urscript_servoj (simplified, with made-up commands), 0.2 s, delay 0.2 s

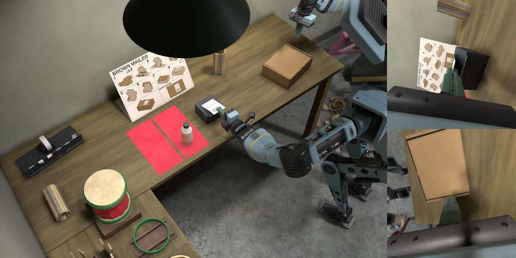R joints 115 27 -63 87 83 -105 -32, 581 -125 173, 0 14 -99, 100 -1 0, 0. L joints 122 79 -119 101 -79 -23 74, 620 432 92, 94 -29 -18, -17 6 -98, 0. Torso joints 257. Base. Camera -76 1363 1531, 40 -44 -81, -76 -65 -3
right: servoj([2.0101, 0.4632, -1.0917, 1.5200, 1.4527, -1.8278, -0.5614])
right: rq_move(255)
left: servoj([2.1351, 1.3783, -2.0801, 1.7644, -1.3787, -0.3957, 1.2847])
left: rq_move(255)
set_torso([0.257])
set_base([0.000, 0.000, 0.0000])

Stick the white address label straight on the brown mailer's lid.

left: servoj([2.2543, 1.4428, -2.0270, 1.8812, -1.0298, -0.2548, 0.9484])
set_base([0.000, 0.000, 0.0001])
